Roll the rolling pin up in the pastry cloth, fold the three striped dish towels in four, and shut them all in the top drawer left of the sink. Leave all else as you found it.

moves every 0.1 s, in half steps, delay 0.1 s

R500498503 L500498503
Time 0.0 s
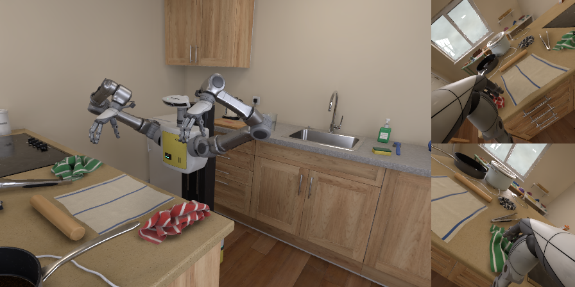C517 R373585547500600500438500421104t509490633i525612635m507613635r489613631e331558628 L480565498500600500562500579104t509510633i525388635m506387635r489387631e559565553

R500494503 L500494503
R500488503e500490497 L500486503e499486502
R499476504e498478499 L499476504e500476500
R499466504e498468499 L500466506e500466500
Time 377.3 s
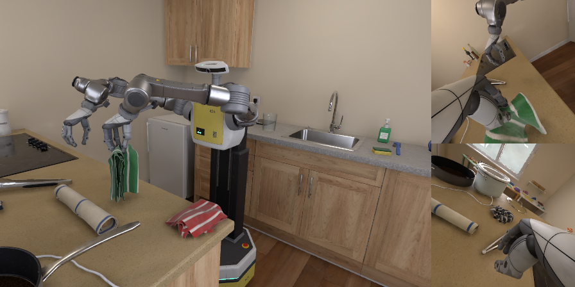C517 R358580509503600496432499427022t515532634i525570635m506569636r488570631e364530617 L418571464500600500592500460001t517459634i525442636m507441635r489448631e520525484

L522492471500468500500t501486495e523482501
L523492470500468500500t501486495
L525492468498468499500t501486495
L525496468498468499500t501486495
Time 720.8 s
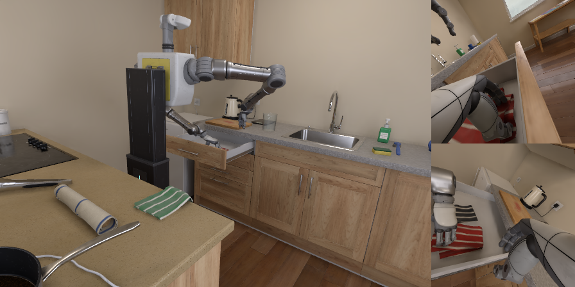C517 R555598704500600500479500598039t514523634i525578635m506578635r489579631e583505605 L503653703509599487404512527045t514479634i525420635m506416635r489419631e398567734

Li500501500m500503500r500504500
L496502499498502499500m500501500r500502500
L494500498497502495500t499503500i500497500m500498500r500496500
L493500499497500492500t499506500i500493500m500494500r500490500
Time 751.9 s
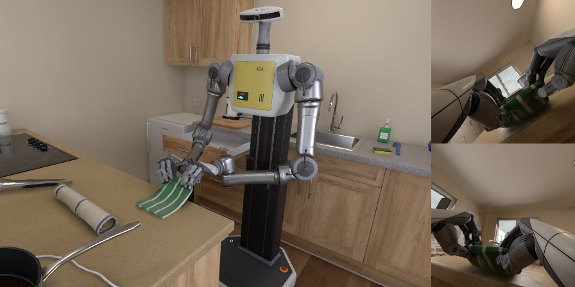C517 R459607485523543413463421451001t517542633i524558635m506560636r489556631e487595619 L475607472447561441538579548001t517458633i525441635m506440635r489445632e598596502

R495462493515500489500t501509497r500499500 L495458493516500487500t500491497
R497462495515500489500t501509497 L495460493516498487500t500491497
R495462493516500487500t501509497 L497462492515498489500t500491497e474498493
R495464490516500487500t501509497r500499500 L495462490515500489500t500491497e471492467
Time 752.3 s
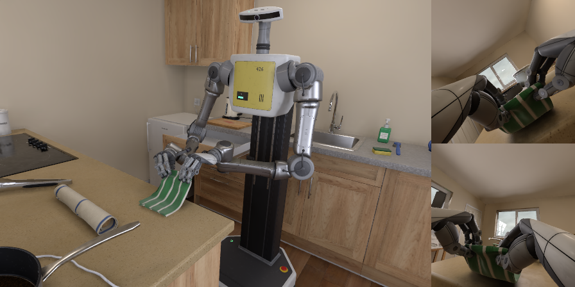C517 R458600483527550418456431443001t517542633i524558635m506559635r489555631e478592622 L474599470453572449544569557001t517458633i525441635m506440635r489445632e596597505

R493464486516500487500t501509497 L495464488516500487500t500491497e467486453
R495466488516500487500t501509497 L493466486516500487500t500491497e464482447
R494466489516500487500t501509497r500499500 L495466488516500487500t500491497e462480446
R495466490516500487500t501509497 L495466490516498487500t500491497e459478446
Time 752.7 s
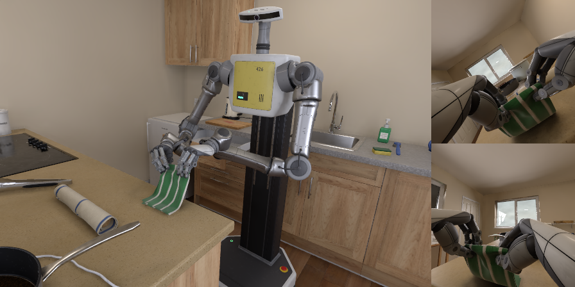C517 R456593481533557425449443435001t517542633i524558635m506559635r489554631e465587621 L473593468460582458550557565001t517458633i525441635m506441635r489445632e589594496

R497466492516500490500t501509497 L495466490517498486500t500491497e457478458
R497468492516500490500t501509497r500499500 L497468492517500486500t500491497e459476462
R498468493516500487500t501509497 L498468493516500487500t500491497e461474456
R500470494516500487500t501509497 L499468492515500486500t500491497e460474460
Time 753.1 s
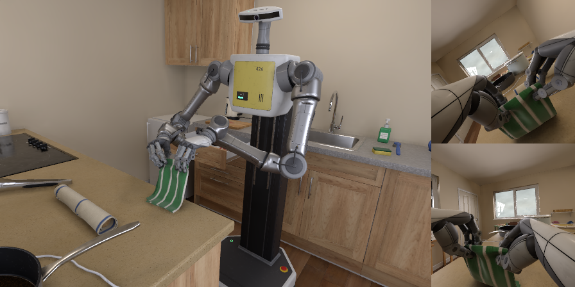C517 R455587479538562432445456429001t517542633i524558635m506559635r489553631e451579619 L471587467469590469555544571001t517458633i525441635m506441635r489445632e581590487

R500470497518500489500t501509497e435448481 L500468494516500487500t500491497e460474463
R501470498518500489500t501509497 L501468496516500487500t500491497e463468460
R503470497518500489500t501509497 L503470497517500486500t500491497e465470464
R505470497518498489500t501509497 L505470497517500486500t500491497
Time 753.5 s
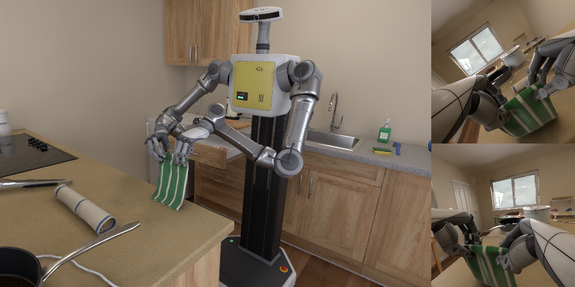C517 R455581479544566439441470425001t517542633i524558635m506559635r489552631e439570616 L471581466478595480559530575001t517458633i525441635m506441635r489445632e574584478

R505472497516498487500t501509497 L505470497516500487500t500491497e460488500
R505470497516500487500t501509497 L505472497516500487500t500491497e461490509
R507472498518500489500t501509497 L507472495516500487500t500491497e462486501
R511472496518500489500t501509497 L510472495516500487500t500491497
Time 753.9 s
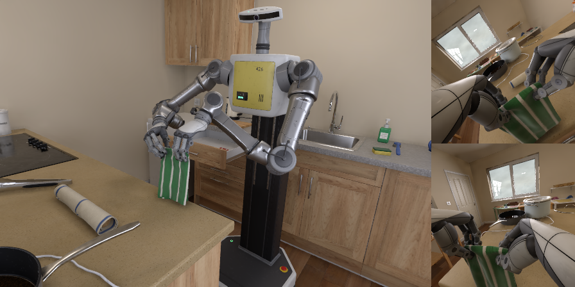C517 R455576478551568448439486422001t517542633i524558635m506559635r489552631e430560611 L472575465487599492561514578001t517459633i525441635m506441635r489445632e566581477

R510474495518500489500t501509497 L510474495516500487500t500491497
R511472496516500487500t501509497 L510474495516500487500t500491497
R511474499516498487500t501509497 L511474496516500487500t500491497
R511478499515498489500t501509497 L497468503511504494500t500491497e496434412
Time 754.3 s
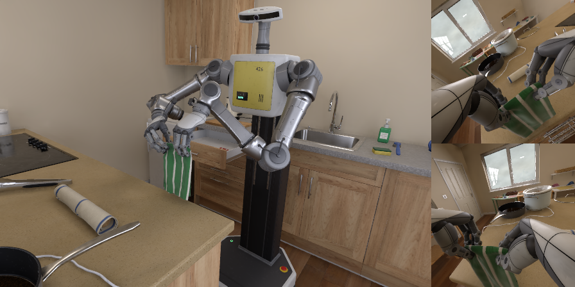C517 R457571478557569456438501421001t517542634i524558635m506559635r489552631e423551606 L474570465496600505562499579001t517459633i525441635m506441634r489445632e559577477

R511482499512500492500t501509497 L503478503509502492500t500491497e540370323
R510484498511500494500t501509497 L521490491512496489500t500491497e542378351
R510486498510500495500t501509497 L525494490513496491500t500491497e520438438
R506490502t501509497 L511492499t500491497
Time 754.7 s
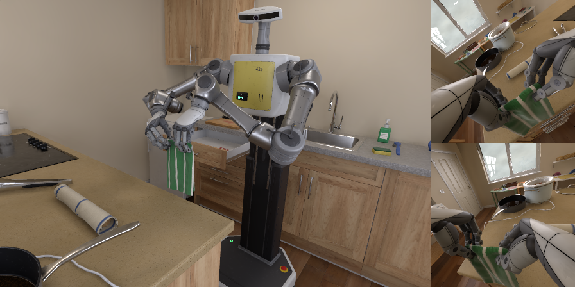C517 R459568477562569462439512422001t517542634i524558635m506559635r489552631e420545602 L476567464503599512561489578001t517459633i525441635m506441634r489445632e562558452

Rt501509497 Lt500491497
R502498504t501509497 Lt500491497
Rt501509497 Lt500491497
Rt501509497 Lt500491497
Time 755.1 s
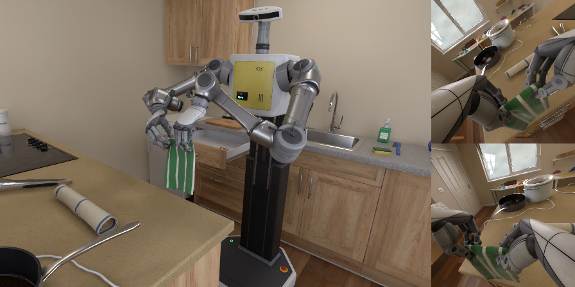C517 R459567478562569463439513422001t517542634i524558635m506559635r489552631e419544602 L476566465504599514561486578001t517459633i525441635m506441634r489445632e563556451

Rt501509497 Lt500491497
R506498500t501509497 L506500500t500491497
R506496500t501509497 L506498500t500491497
Rt501509497 Lt500491497
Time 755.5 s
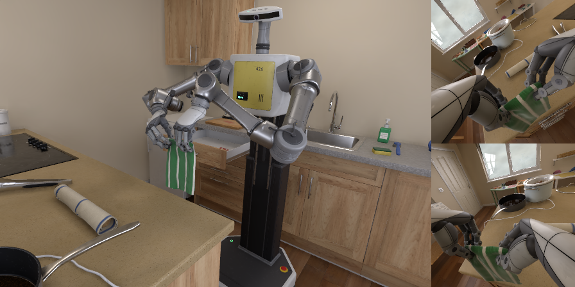C517 R460567478562569463439514422001t517542634i524558635m506559635r489552631e419544601 L476567465504599514561486578001t517459633i525441635m506441634r489445632e563556451

Rt501509497 L503498500t500491497
Rt501509497 Lt500491497
Rt501509497 Lt500491497
Rt501509497 Lt500491497
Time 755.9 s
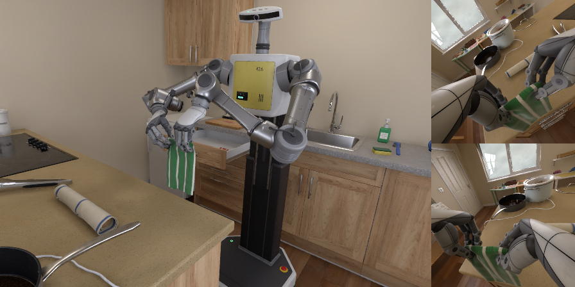C517 R460567477562569463439513422001t517542634i524558635m506559635r489552631e419544601 L476566464504599514561486578001t517459633i525441635m506441634r489445632e563556451

Rt501509497 Lt500491497
Rt501509497 Lt500491497
Rt501509497 Lt500491497
Rt501509497 Lt500491497
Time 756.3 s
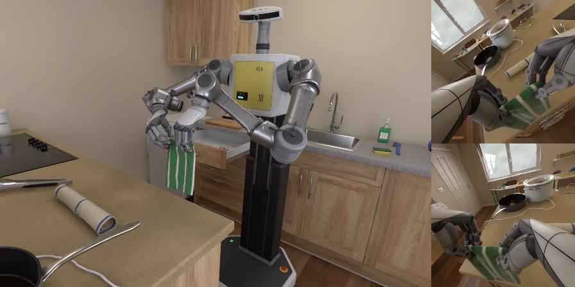C517 R460567477562569463439513422001t517542634i524558635m506559635r489552631e419544601 L476566464504599514561486578001t517459633i525441635m506441634r489445632e563556451

Rt501509497 Lt500491497
Rt501509497 Lt500491497
Rt501509497 Lt500491497
Rt501509497 Lt500491497
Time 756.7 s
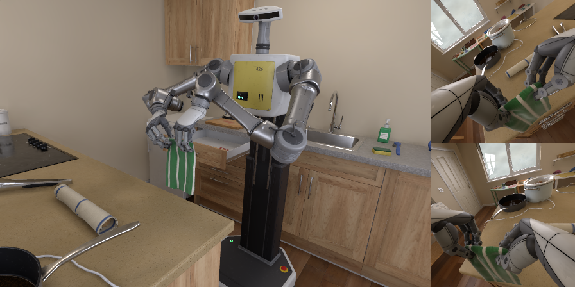C517 R460567477562569463439513422001t517542634i524558635m506559635r489552631e419544601 L476566464504599514561486578001t517459633i525441635m506441634r489445632e563556451

Rt501509497 Lt500491497
Rt501509497 Lt500491497
Rt501509497 Lt500491497
Rt501509497 Lt500491497
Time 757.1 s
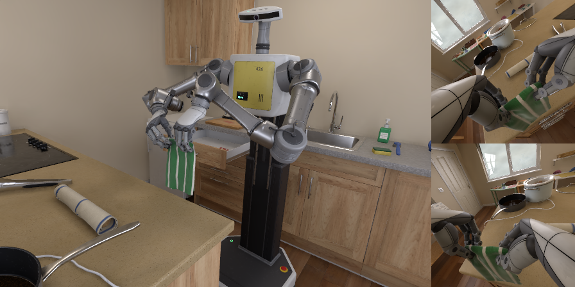C517 R460567477562569463439513422001t517542634i524558635m506559635r489552631e419544601 L476566464504599514561486578001t517459633i525441635m506441634r489445632e563556451

Rt501509497 Lt500491497
Rt501509497 Lt500491497
Rt501509497 Lt500491497
Rt501509497 Lt500491497
Rt501509497 Lt500491497
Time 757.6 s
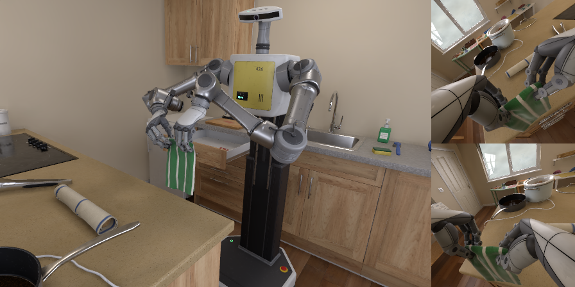C517 R460567477562569463439513422001t517542634i524558635m506559635r489552631e419544601 L476566464504599514561486578001t517459633i525441635m506441634r489445632e563556451

Rt501509497 Lt500491497
Rt501509497 Lt500491497
Rt501509497 Lt500491497
Rt501509497 Lt500491497
Rt501509497 Lt500491497
Rt501509497 Lt500491497
Rt501509497 Lt500491497
Rt501509497 Lt500491497
Rt501509497 Lt500491497
Rt501509497 Lt500491497
Rt501509497 Lt500491497
Rt501509497 Lt500491497
Rt501509497 Lt500491497
Rt501509497 Lt500491497
Rt501509497 Lt500491497
Rt501509497 Lt500491497
Rt501509497 Lt500491497
Rt501509497 Lt500491497
Rt501509497 Lt500491497
Rt501509497 Lt500491497
Rt501509497 Lt500491497
Rt501509497 Lt500491497
Rt501509497 Lt500491497
Rt501509497 Lt500491497
Rt501509497 Lt500491497
Rt501509497 Lt500491497
Rt501509497 Lt500491497
Rt501509497 Lt500491497
Rt501509497 Lt500491497
Rt501509497 Lt500491497
Rt501509497 Lt500491497
Rt501509497 Lt500491497
Rt501509497 Lt500491497
Rt501509497 Lt500491497
Rt501509497 Lt500491497
Rt501509497 Lt500491497
Rt501509497 Lt500491497
Rt501509497 Lt500491497
Rt501509497 Lt500491497
R515498505503500497500t501509497 L515498505503500497500t500491497e505492491
R533500510509500492500t501509497 L535500509509500492500t500491497e518484479
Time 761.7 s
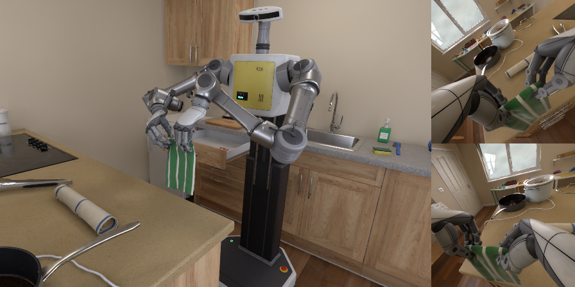C517 R460567477562569463439513422001t517542634i524558635m506559635r489552631e419544601 L476566464504599514561486578001t517459633i525441635m506441634r489445632e563556451

R546500514513500491500t501509497 L546500511513500491500t500491497e526478473
R549498513513500491500t501509497 L549498511513500491500t500491497e530474471
R551498515513500491500t501509497 L546498514513502491500t500491497e529472472
R547502516515500489500t501509497 L547500516515502489500t500491497e529470472
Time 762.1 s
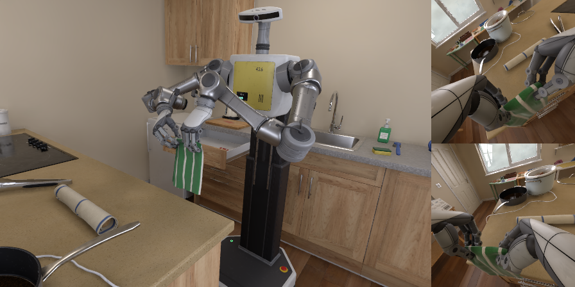C517 R468567480567567468440523424001t517542634i524558635m506559635r489552631e419544599 L484567467510597522560477577001t517459633i525441635m506441634r489445632e568552446

R545502518515500489500t501509497 L544500517515500489500t500491497e528468474
R542502518513500491500t501509497 L542500515513500488500t500491497e528466474
R544500519513500491500t501509497 L542500518515502489500t500491497e527466475
R543502521513500491500t501509497 L541502520515502489500t500491497e527466475
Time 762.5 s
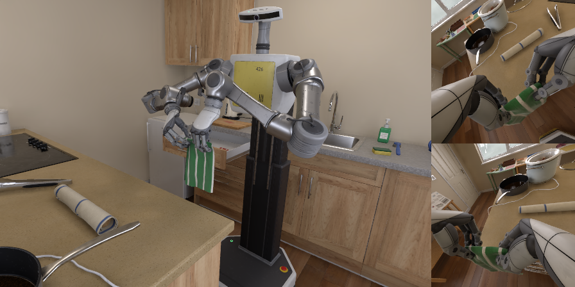C517 R477567484572565475442536427001t517542634i524558635m506559635r489552631e420545595 L494567470518594531558465573001t517459633i525441635m506441634r489445632e575546440

R540502521513500491500t501509497i499494498 L538502520515500489500t500491497e525464477
R537504521513500491500t501509497 L538502520515500489500t500491497e525462480
R539506523513500491500t501509497 L537504521513502491500t500491497e524464481
R537510524511500491500t501509497 L536508523511502491500t500491497e524466481
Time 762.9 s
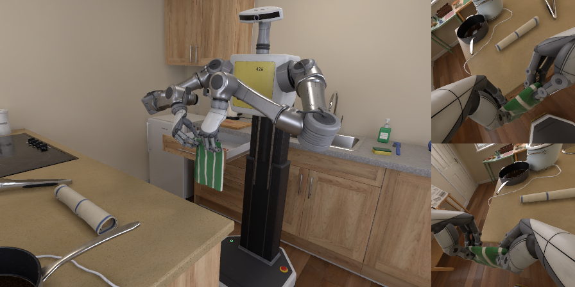C517 R486568488576561480445547431001t517542634i525558635m506559635r489552631e420546593 L502568475525588540555453569001t517459633i525441635m506441634r489445632e581539435

R537512524511500491500t501509497 L536512523511500491500t500491497e523464483
R536516526511500491500t501509497 L536516523511500491500t500491497e523468486
R536520526511502494500t501509497 L536518523512500492500t500491497e522484493
R534522524511500494500t501509497 L534522524512500492500t500491497e521504500
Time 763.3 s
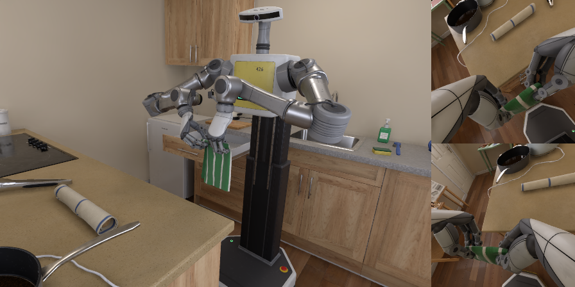C517 R494571493581557485448556436001t517542634i525558635m506559635r489552631e422549593 L510571480531583546552444564001t517459633i525441635m506441634r489445632e586532432

R534524524511500491500t501509497 L533524523511502491500t500491497
R533526526511500491500t501509497i499494498 L532526525511502491500t500491497
R530528529511500491500t501509497 L530528526511500491500t500491497
R530528529509500492500t501509497 L530530529511500491500t500491497
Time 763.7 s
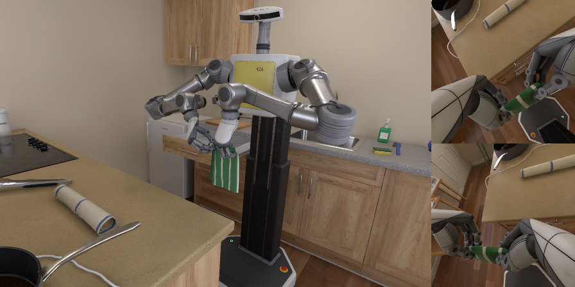C517 R501576498584553488451564441001t517542634i525558635m506559635r489552631e424553593 L517576485537577553549436559001t517459633i525441635m506441634r489445632e590534432

R523520522507500495500t501510497 L521522521508502494500t500491497
R512510510504500498500t501510497 L511508509t500491497
Rt501510497 L503500503t500491497
Rt501510497 Lt500491497
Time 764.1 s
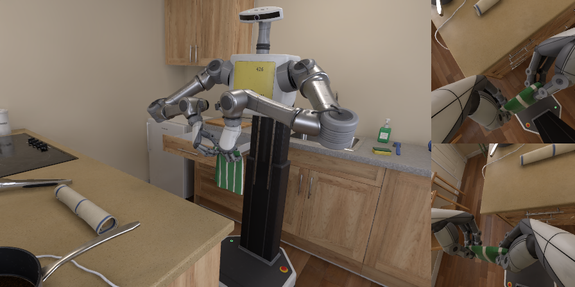C517 R506581503586550491454569445001t517541634i525558635m506559635r489552631e427557595 L522580489541572556546430555001t517459633i525441635m506441634r489445632e592537433

Rt501510497 Lt500491497
Rt501510497i499493498r500499500 Lt500491497
R502498504t501510497 Lt500491497
R500498506t501510497m500496499 L499496504t500491497
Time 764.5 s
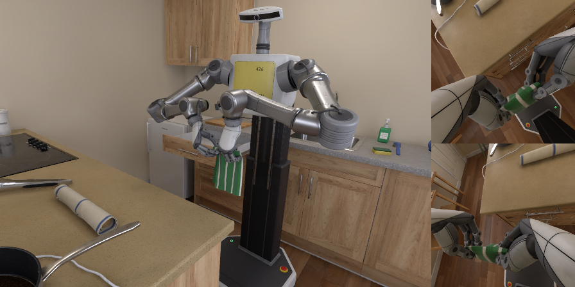C517 R506581502586550491454569445001t517541634i525558636m506559635r489552631e427557595 L522581489541572556546430555001t517459633i525441635m506441634r489445632e592537433

R499498504t501511496 Lt500491497
Rt501511496m500495498 L499498504t500491497
Rt501511496i499493497r500499499 Lt500491497
Rt501511496 Lt500491497
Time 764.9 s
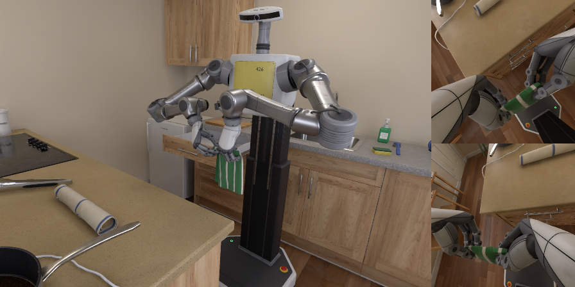C517 R505581503586550491454569445001t517541634i525557636m507559636r489551631e426556596 L521580489541572556546430555001t517459633i525441635m506441634r489445632e592537433

Rt501511496 Lt500491497
Rt501511497 Lt500491497
Rt501511497r500501500 Lt500491497
Rt501511497 Lt500491497 B500500502
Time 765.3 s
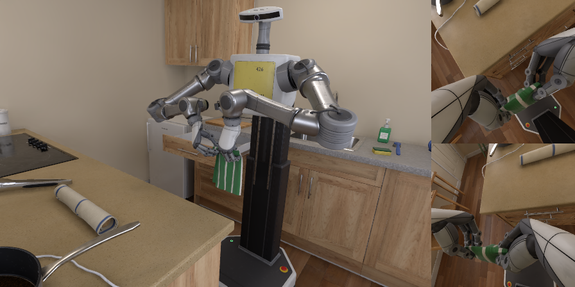C517 R505581503586550491454569445001t517541634i525557635m507559635r489551630e426556596 L521580489541572556546430555001t517459633i525441635m506441634r489445632e592537433

Rt501511496 Lt500491497 B501499507
Rt501511496 Lt500491497 B502498513
Rt501511496 Lt500491497 B503497520
Rt501511496 Lt500491497 B504496527
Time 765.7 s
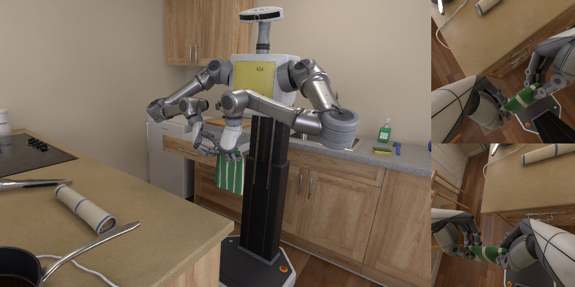C517 R506581502586550493455569444001t517541634i525557635m507559635r489552630e426556593 L523580489540572557545430556001t517459633i525441635m506441634r489445632e594537434

Rt501511496 Lt500491497 B505495533
Rt501511497 Lt500491497 B505494539
Rt501511497 Lt500491497 B506493545
Rt501511497 Lt500491497 B507492551
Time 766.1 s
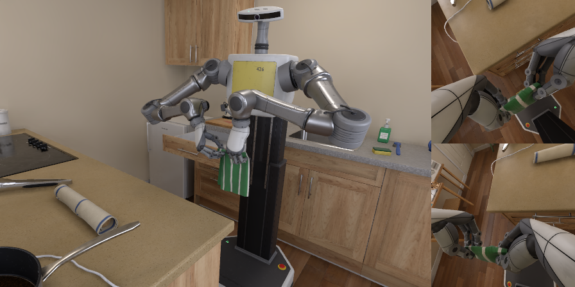C517 R511581496586550501460569440001t517541634i525557635m507559635r489552630e422556579 L528580485534572561540430560001t517459633i525441635m506441634r489445632e605537437

Rt501511496 Lt500491497 B508491556
Rt501511496 Lt500491497 B509491561
Rt501511496 Lt500491497 B510490566
Rt501511496 Lt500491497 B510490570
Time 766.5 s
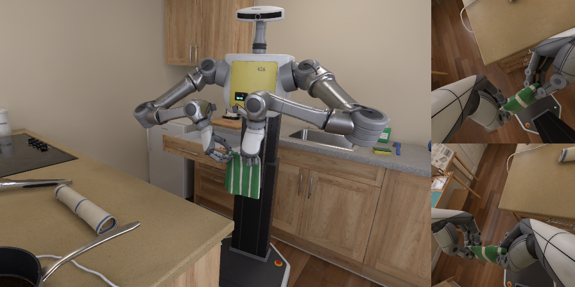C517 R520581488585550515471569434001t517541634i525557635m507559635r489552630e418556555 L539580480524572566529430566001t517459633i525441635m506441634r489445632e622537445

Rt501511496 Lt500491497 B511489574
Rt501511496 Lt500491497 B511489577
Rt501511497 Lt500491497 B511489579
Rt501511497 Lt500491497 B512488582
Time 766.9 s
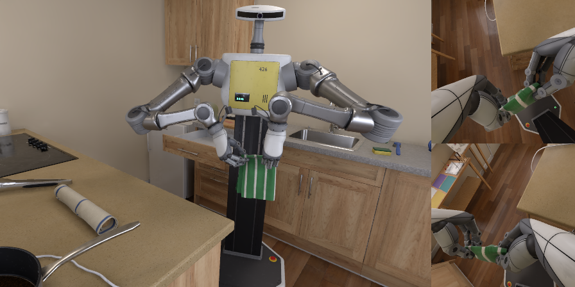C517 R534581480580550533486569429001t517541634i525557635m507559635r489552630e420556524 L554580476509572569514430570001t517459633i525441635m506441634r489445632e643537460

Rt501511497 Lt500491497 B513487584
Rt501511496 Lt500491497 B513487585
Rt501511496 Lt500491497 B513488586
Rt501511496 Lt500491497 B512488587
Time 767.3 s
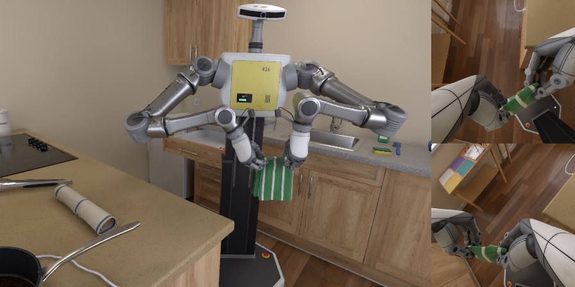C517 R551581474569550552504569428001t517541634i525557635m507559636r489552630e430556489 L572580475491572569496430572001t517459633i525441635m506441634r489445632e662537482

Rt501511496 Lt500491497 B512488586
Rt501511496 Lt500491497 B512488585
Rt501511496 Lt500491497 B513488583
Rt501511497 Lt500491497 B512488581
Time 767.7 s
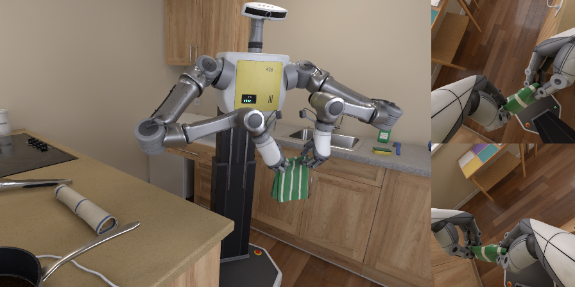C517 R571581473553550568522569431001t517541634i525557635m507559635r489552630e450556456 L591580480474572565478430568001t517459633i525441635m506441634r489445632e676537509

Rt501511497 Lt500491497 B512488579
Rt501511497 Lt500491497 B511488577
Rt501511496 Lt500491497 B511489574
Rt501511496 Lt500491497 B510490570
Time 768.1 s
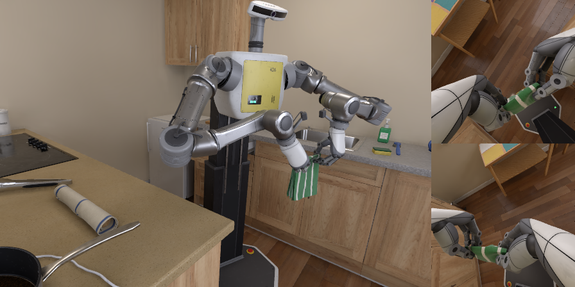C517 R588581477536550579538569439001t517541634i526557635m507559636r489552630e475556431 L606580487459572557463430561001t517459633i525441635m506441634r489445632e681537536

Rt501511496 Lt500491497 B509491565
Rt501511496 Lt500491497 B509491561
Rt501511496 Lt500491497 B508492556
Rt501511496 Lt500491497 B507492550
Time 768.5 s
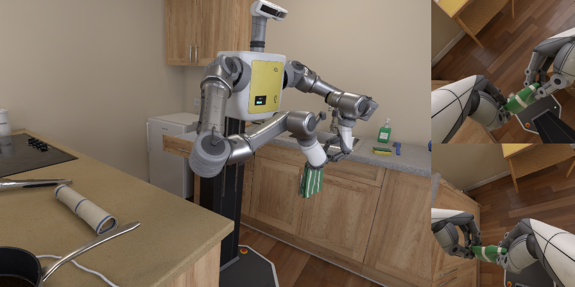C517 R601581483520550584549569447001t517541634i525557635m507559635r489552630e500556416 L617580497449572547451430553001t517458633i525441635m506441634r489445632e681537560

Rt501511497 Lt500491497 B506493545
Rt501511497 Lt500491497 B506494539
Rt501511497 Lt500491497 B505495533
Rt501511496 Lt500491497 B504496527
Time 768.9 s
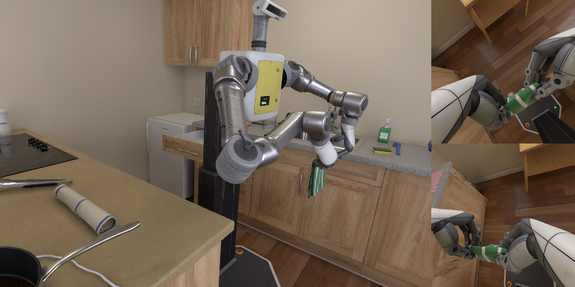C517 R610581488508550586556569454001t517541634i526557635m507559635r489552630e518556408 L623580505443572540444430546001t517458633i525441635m506441635r489445632e678537576

Rt501511496 Lt500491497 B502497521
Rt501511496 Lt500491497 B502498513
Rt501511496 Lt500491497 B501499507
Rt501511496 Lt500491497 B499501504
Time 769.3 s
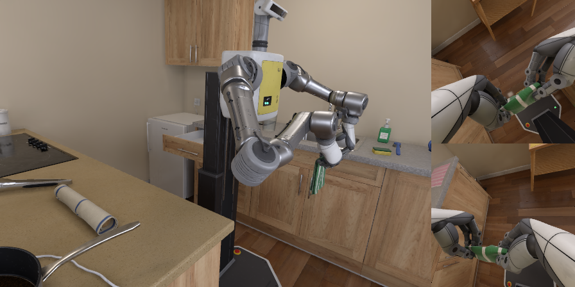C517 R614581491502550586559569458001t517541634i526557635m507559635r489552630e527556406 L626580509440572536442430542001t517458633i525441635m506441635r489445632e676537583

Rt501511496 Lt500491497 B495503506
Rt501511497 Lt500491497 B491507511
Rt501511497 Lt500491497 B487511518
Rt501511497 Lt500491497 B482515524
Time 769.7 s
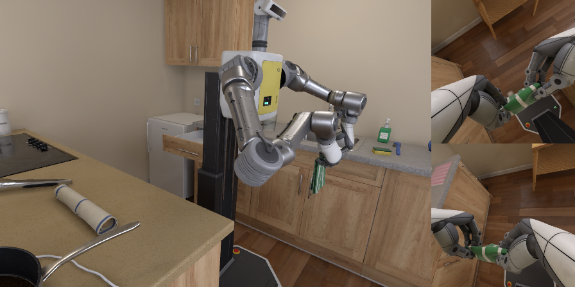C517 R614581495500550587560569460001t517541634i526557635m507559635r489552630e529556408 L626580512440572535441430540001t517458633i525441635m506441635r489445632e675537588

Rt501511496 Lt500491497 B477518530
Rt501511496 Lt500491497 B473521536
Rt501511496 Lt500491497 B470523542
Rt501511496 Lt500491497 B465526547
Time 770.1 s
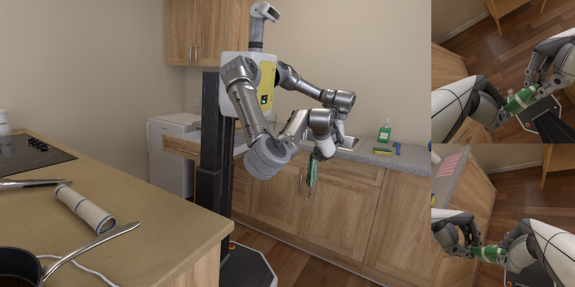C517 R615581514493550586563569465001t517541634i526557635m507559635r489552630e538556419 L625580532437572530437430535001t517458633i525441635m506441635r489445632e667537612

Rt501511496 Lt500491497 B461529551
Rt501511496 Lt500491497 B458532556
Rt501511497 Lt500491497 B455534561
Rt501511497 Lt500491497 B451536565
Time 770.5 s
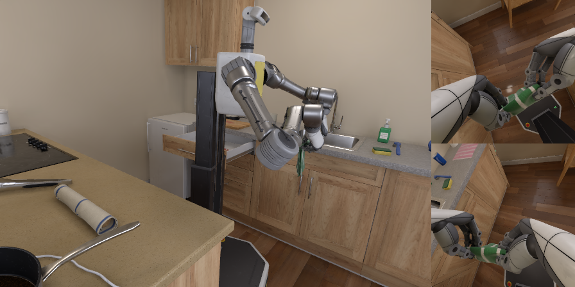C517 R612581545480550584568569475001t517541634i526557635m507559635r489552630e550556440 L619580564433572520433430525001t517458633i525441635m506441635r489445632e649537650

Rt501511496 Lt500491497 B448538568
Rt501511496 Lt500491497 B446540571
R494498500t501511496 Lt500491497 B444541575
Rt501511496 Lt500491497 B442542577
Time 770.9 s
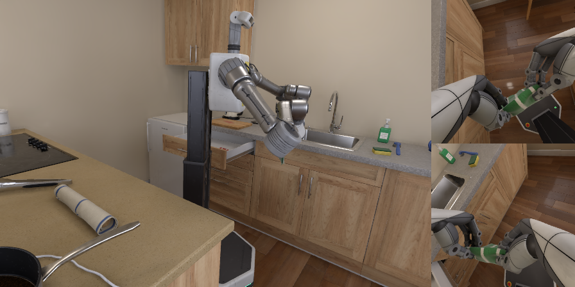C517 R601581586463550578571569489001t517541634i526557635m507559635r489552630e561556471 L604580607430572506429430511001t517458633i525441635m506441635r489445632e616537696

Rt501511496 Lt500491497 B441543578
Rt501511497 Lt500491497 B440544579
Rt501511497 L496498499t500491497 B439543580
Rt501511497 Lt500491497 B439543580
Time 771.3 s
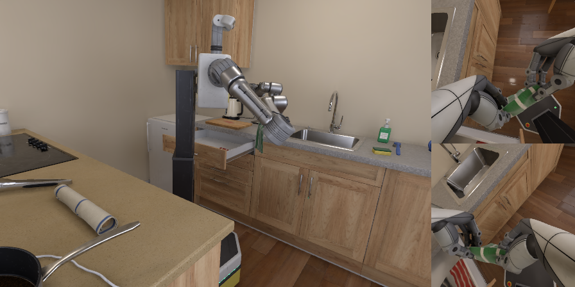C517 R578581630446550568572569506001t517541634i526557635m507559635r489552630e566556508 L576580650431572490428430495001t517458633i525441635m506441635r489445632e567537740

Rt501511496 Lt500491497 B439544581
Rt501511496 Lt500491497 B440544579
Rt501511496 Lt500491497 B440543579
Rt501511496 Lt500491497 B442542576
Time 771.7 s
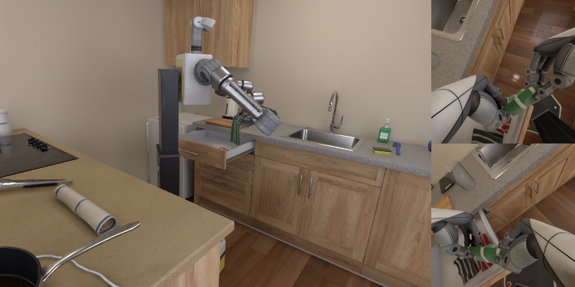C517 R544581667432550553568569523001t517541634i526557635m507559635r489552630e562556546 L538580687436572473432430478001t517458633i525441635m506441635r489445632e508537772

Rt501511496 Lt500491497 B443541575
Rt501511496 Lt500492497 B445540572
Rt501511497 Lt500492497 B448538569
Rt501511497 Lt500492497 B451536565
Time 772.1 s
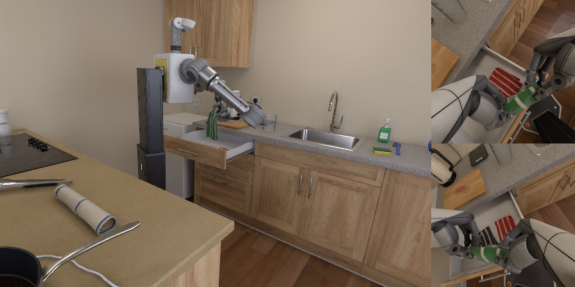C517 R506581694422550536562569537001t517541634i526557635m507559635r489552630e550556580 L495580712443572460438430463001t517458633i525441635m506441635r489445632e447537788

Rt501511497 Lt500491498 B453534562
Rt501511496 Lt500491498 B457532558
Rt501511496 Lt500491497 B461530553
Rt501511496 Lt500491497m500503499r500501500 B464528548
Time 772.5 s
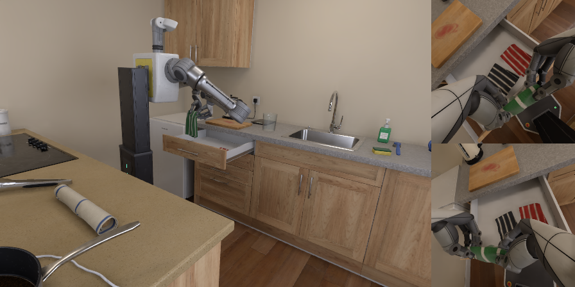C517 R470581710416550521554569548001t517541634i526557635m507559635r489552630e535556606 L456580725452572450446430452001t517458633i525441635m506440635r489445632e395537791

Rt501511496 Lt500492497 B468525543
Rt501511496 Lt500492497m500504499 B472521538
Rt501511496 Lt500492497 B476518532
Rt501511497 Lt500491498 B481515526
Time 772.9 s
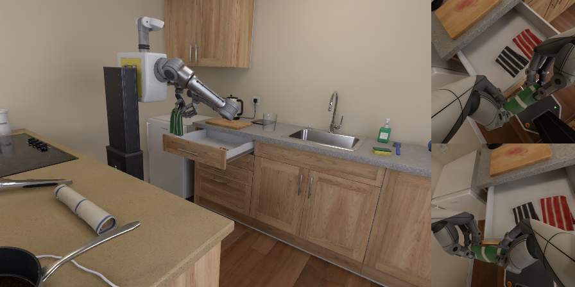C517 R443581716414551510547569555001t517541634i526557635m507559635r489552630e521556622 L427580730459572444453430446001t517458633i525440635m506440635r489446632e358537787

Rt501511497 Lt500491498 B486512520
Rt501511497 Lt501491497i499506498 B490508514
Rt501511496 Lt501491497i498507498m500504498r500501500 B494505508
Rt501511496 Lt501491497
